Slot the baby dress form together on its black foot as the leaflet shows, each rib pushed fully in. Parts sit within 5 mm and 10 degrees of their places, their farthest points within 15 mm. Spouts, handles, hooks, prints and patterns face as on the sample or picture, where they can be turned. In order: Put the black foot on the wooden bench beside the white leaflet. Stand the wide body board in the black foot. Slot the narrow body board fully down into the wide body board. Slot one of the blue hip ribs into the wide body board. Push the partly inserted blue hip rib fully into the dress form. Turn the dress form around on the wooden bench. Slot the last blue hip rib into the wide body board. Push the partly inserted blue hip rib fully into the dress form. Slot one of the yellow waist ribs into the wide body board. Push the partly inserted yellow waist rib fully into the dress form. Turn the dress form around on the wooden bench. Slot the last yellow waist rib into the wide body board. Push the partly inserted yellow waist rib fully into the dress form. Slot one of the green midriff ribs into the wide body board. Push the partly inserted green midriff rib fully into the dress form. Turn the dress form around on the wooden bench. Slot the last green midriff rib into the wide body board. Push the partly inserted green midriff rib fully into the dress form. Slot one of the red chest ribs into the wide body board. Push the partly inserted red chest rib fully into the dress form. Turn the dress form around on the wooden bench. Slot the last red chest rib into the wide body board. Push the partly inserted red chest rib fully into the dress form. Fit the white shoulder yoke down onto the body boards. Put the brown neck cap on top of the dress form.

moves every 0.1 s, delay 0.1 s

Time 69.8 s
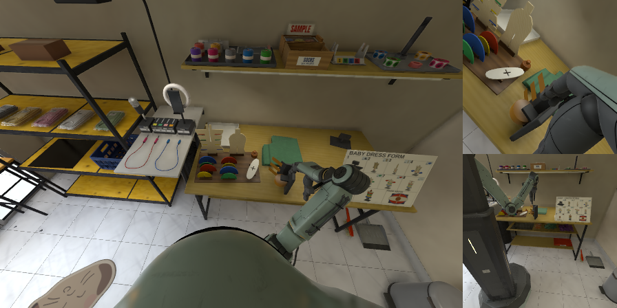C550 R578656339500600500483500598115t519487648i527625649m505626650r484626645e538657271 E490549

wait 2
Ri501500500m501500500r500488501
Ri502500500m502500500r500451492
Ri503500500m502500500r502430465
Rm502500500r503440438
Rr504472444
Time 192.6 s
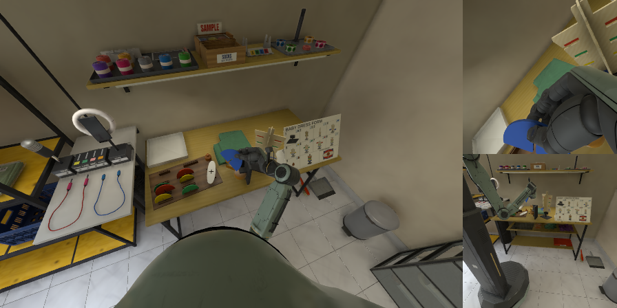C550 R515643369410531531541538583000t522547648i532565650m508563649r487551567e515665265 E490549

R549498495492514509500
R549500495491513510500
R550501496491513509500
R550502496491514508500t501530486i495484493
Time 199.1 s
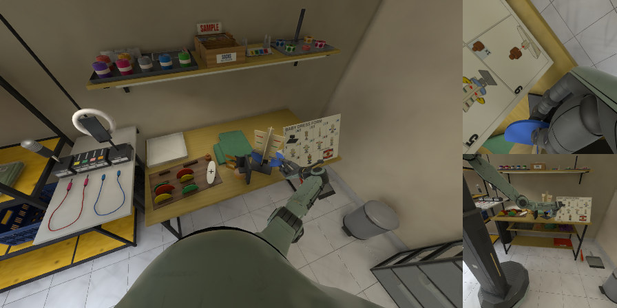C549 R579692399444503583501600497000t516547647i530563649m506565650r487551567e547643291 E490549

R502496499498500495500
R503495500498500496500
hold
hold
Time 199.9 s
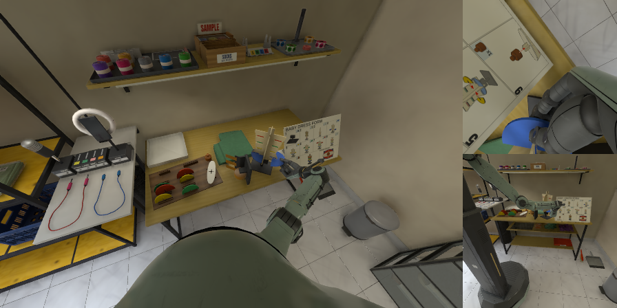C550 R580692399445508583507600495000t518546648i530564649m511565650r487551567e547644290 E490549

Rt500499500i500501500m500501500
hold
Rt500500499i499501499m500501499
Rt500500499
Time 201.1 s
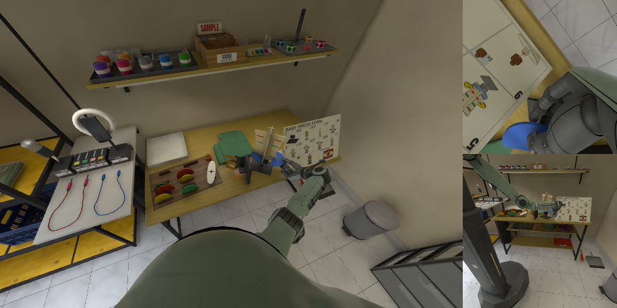C550 R584692397445507583505600495014t519540648i530572650m508573650r487548579e550641291 E490549

R523502493501500505500t500502500i500496500m500497500r500500501
R520502493501500505500t500499500i500495500m500495500
R513501496500500503500t500499500i500495500
R506500499i500494500m500495500
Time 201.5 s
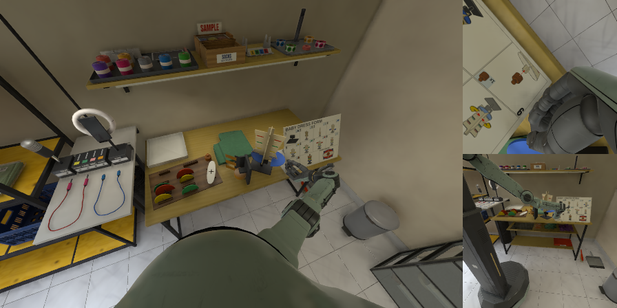C550 R592693395444502583498600497010t519540648i530568650m508569650r487548580e559631294 E490549

R497500501i500495500m500495500
R489499504i500495500m500495500
R482499507499500499500t500503499i500498499m500499499
R476496509499500498500t501514496i499493497m499495497r500500498
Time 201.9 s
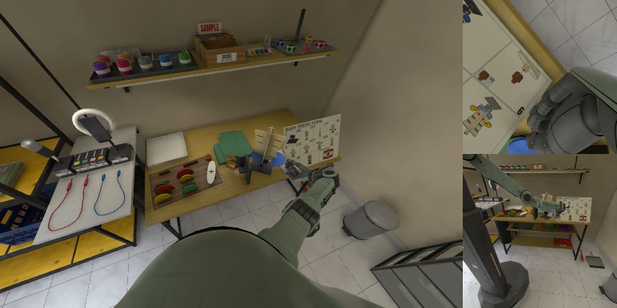C550 R589693396444503583499600495004t520540648i530562650m508564650r487548580e556635293 E490549

R473493510499500496500t500502500i500499500m500498500r500501500
R471495510t500501500i500499500m500499500
R467498512500500499500t501513496i498493497m499493497r500500498
R474500510t503526489i496486493m498488492r500500496
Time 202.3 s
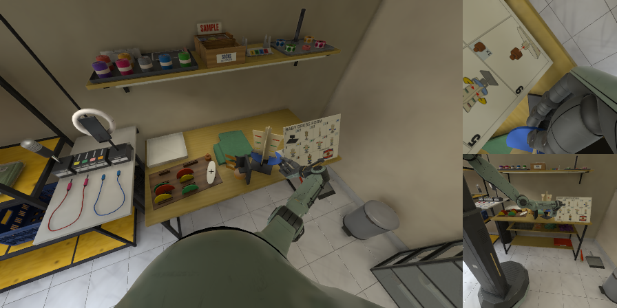C550 R577691401445507583503600494001t520543648i531562650m508563649r487549579e545644291 E490549

R486499506t503527489i496486493m499489494
R502501500501499502500t503529488i496485493m499488494r500500497
R520504493502499504500i497484493r500500497
R530505489502500504500r500500497
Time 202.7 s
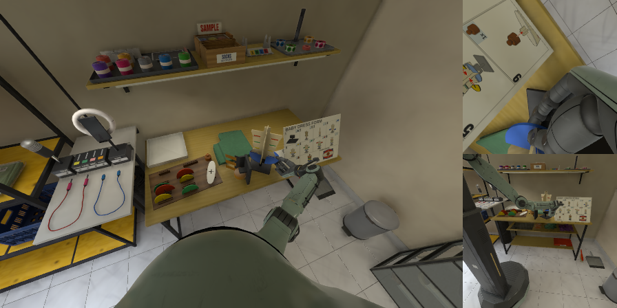C550 R577692400444504583501600495000t519545647i529562650m506563649r487549574e547643291 E490549

R525502491i498483492m501487493r500501497
R513500494r500501497
hold
Ri495486493r500501497
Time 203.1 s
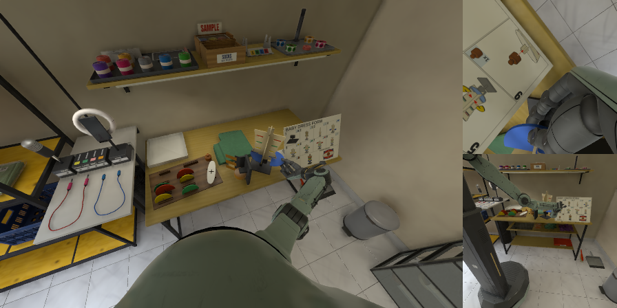C550 R582693398444503583499600496000t520544648i532560649m511563649r487550571e551639292 E490549

R505500499t503528488r500501497
R513500496t502521492i496490495m496491495
R520501494500500501500t502519493i497490496r500501498
R524501493
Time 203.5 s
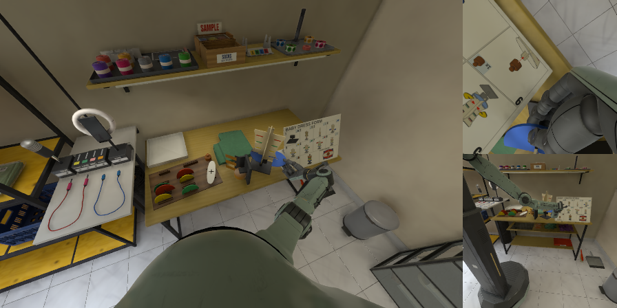C550 R587693397444502583498600496000t519544648i530561649m508563649r487551567e555635293 E490549

R521500493t504521492i497488495m499490495
R508499497500501500500t505525490i497486494m500488494
R492498502t505526489i496486493m499488493
R480496507499500498500t504519493i497489495m499491495
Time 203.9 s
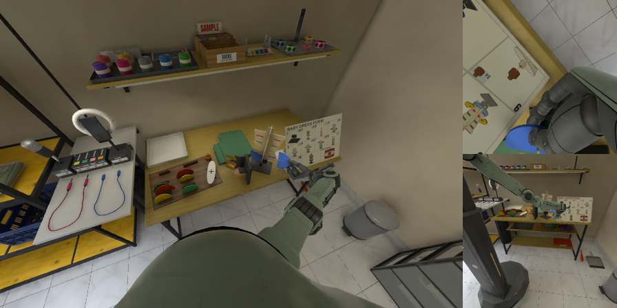C549 R590693396444502583498600496000t519544648i531561649m508563649r487552567e557633294 E490549

R476494509498500496500i497490495
R475493509498500496500t504520492i498489495
R471496510499500497500t504524490i497487494m499489494
R467499512t505527488i496485493m499488493
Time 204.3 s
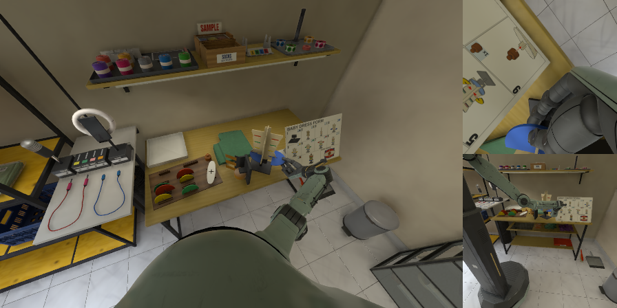C550 R580690400445507583504600494000t520544647i530561649m508563648r487552567e547642291 E490549

R472501510t504528488i496484493m499487493
R484501506
R502502500501499502500t502528488m499489495
R519506494502499505500i497483492
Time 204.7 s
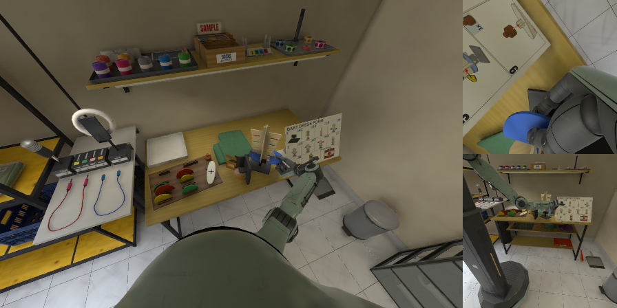C550 R575691402445506583503600494000t521544647i529562650m509562648r487552567e544644291 E490549

R530507490502500505500t501525490i498485493m498491495
R525504490502501503500t502528488i497484492m497489494
R513501494
Ri497485493
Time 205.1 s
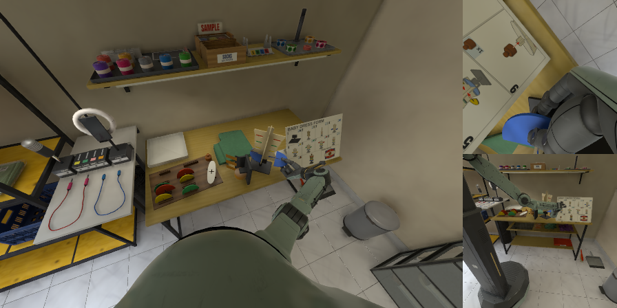C550 R582693399445501583498600497000t519544647i527562649m507562648r487552567e551639292 E490549

Ri500483492
Rt502522491i500486494m500492496
Rt501519493i496490496m501493497
Rt503520493m500491496
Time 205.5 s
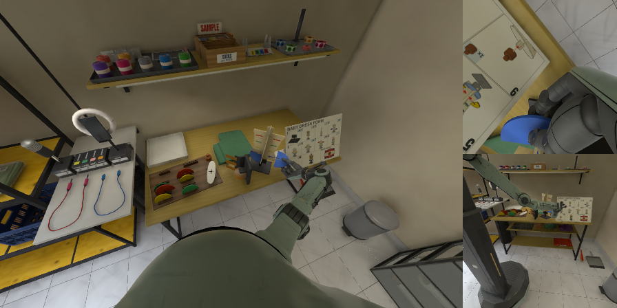C550 R583693399445502583498600497000t518544647i532560649m507563649r487552567e551639292 E490549

R500501501t503519493
hold
hold
hold
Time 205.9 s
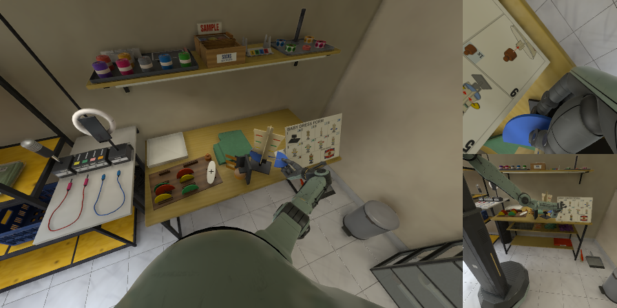C550 R583693399445502583498600497000t518544647i531561649m507563649r487552567e552638292 E490549

hold
R500499500
Rt505519493i497489495m500491495e499509499
R500499500e498517498
Re497521497
Re498521498
